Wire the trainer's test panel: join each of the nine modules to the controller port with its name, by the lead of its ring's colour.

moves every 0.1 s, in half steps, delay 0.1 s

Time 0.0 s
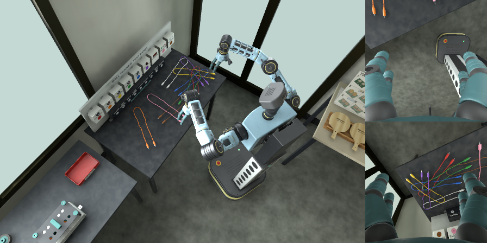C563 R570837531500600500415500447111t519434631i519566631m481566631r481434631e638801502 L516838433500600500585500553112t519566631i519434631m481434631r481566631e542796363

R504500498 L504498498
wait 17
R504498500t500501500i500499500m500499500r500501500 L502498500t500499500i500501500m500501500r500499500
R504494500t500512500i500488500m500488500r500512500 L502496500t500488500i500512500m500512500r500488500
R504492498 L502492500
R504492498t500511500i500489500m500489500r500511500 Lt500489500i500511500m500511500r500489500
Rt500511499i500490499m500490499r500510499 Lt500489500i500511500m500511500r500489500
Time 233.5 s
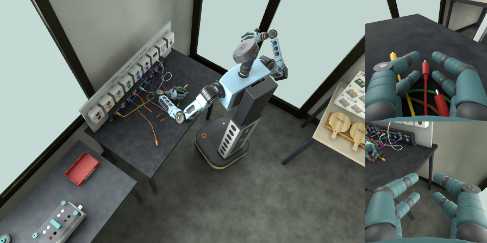C563 R627868620410542511512500599022t519481631i519519631m481519631r481481631e693882550 L512925533589531533534500406017t519516631i519484631m481483631r481518631e509889457

hold
Lm500499500
Lr500499500
hold
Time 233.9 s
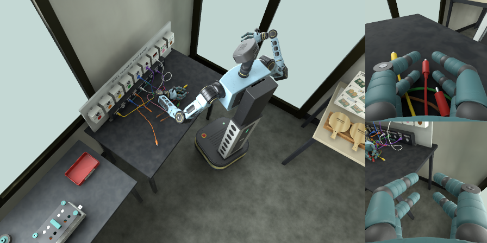C563 R627868621410542511512500599022t519481631i519519631m481519631r481481631e693882550 L511925533589530533534500406017t519516631i519484631m481482631r481519631e509889458

Lm500501500r500498500
hold
Lt500495500i500505500m500506500r500494500
L494502496
Lt500495500i500505500m500507499r500493499
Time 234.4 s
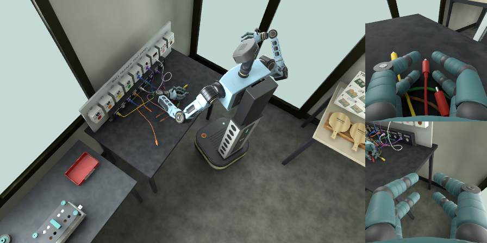C563 R627868621410542511512500599022t519481631i519519631m481519631r481481631e693882550 L511925533589530533534500406015t519516631i519484631m481482632r481518632e508889458

Lt500495500i500505500m500507499r500493499
Lt500495500i500505500m500507499r500493499
Lt500495500i500505500m500507499r500494499
Lt500495500i500505500m500507499r500494500
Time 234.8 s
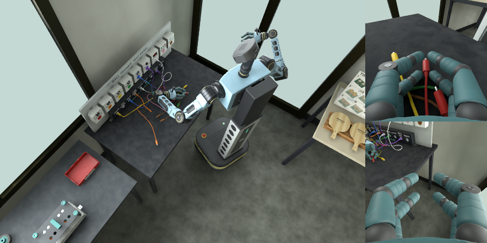C563 R627868621410542511512500599022t519481631i519519631m481519631r481481631e693882550 L510925533589531533534500406002t519509631i519490631m481487632r481512631e508888458

Lt500495500i500505500m500507499r500495500
Lt500494500i500506500m500503499r500500499
Li500507499r500501499
Lt500496498i500506497m500508497r500494498
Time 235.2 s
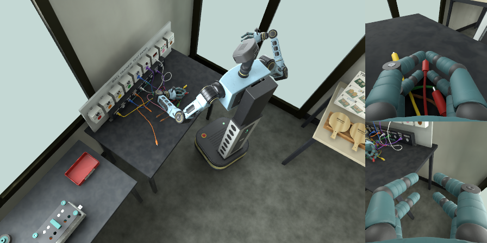C563 R627868620410542511512500599022t519481631i519519631m481519631r481481631e693882550 L510925532589531533534501406000t519505632i519492632m481488633r481509632e508888458

Lt500489494i500517491m500519492r500483493
Lt500481488i500528482m500530484r500472485
Lt500476484i500536474m500537476r500466477
hold
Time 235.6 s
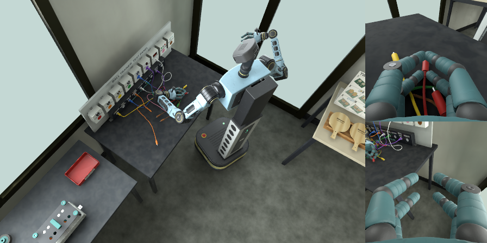C563 R627868621410542511512500599022t519481631i519519631m481519631r481481631e693882550 L510925533589531533534501406000t519504632i519493632m481490632r481507631e508888458

hold
Lm500536476
hold
hold
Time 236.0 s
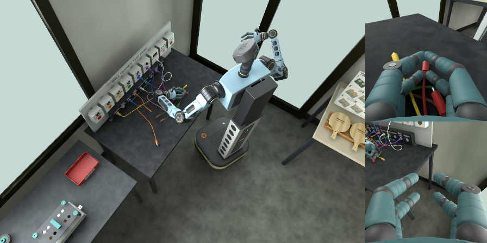C563 R627868621410542511512500599022t519481631i519519631m481519631r481481631e693882550 L510925533589531533534501406000t519503631i519493632m481490632r481506631e508888458

hold
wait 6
L500474496
L497444492498494500500
L485410479500484500500
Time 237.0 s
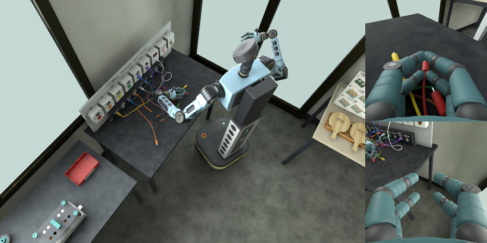C563 R627868621410542511512500599022t519481631i519519631m481519631r481481631e693882550 L510925532589531533534500406000t519503631i519493632m481490632r481506631e508888458

L470390464500470500500
L456388445502460498500
L443396430502452498500
L435412423502448498500
